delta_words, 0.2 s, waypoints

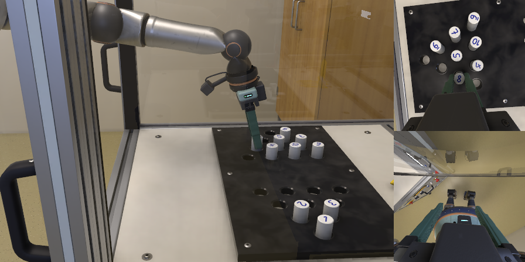R -366 46 418, 0 100 0, -67 0 -74, 80. L 138 401 880, 25 97 2, 5 1 -100, 24. Camera 438, 0 39 92, 100 0 0

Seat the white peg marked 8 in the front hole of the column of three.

R right 0 L up 16 tipleft 1 close 24
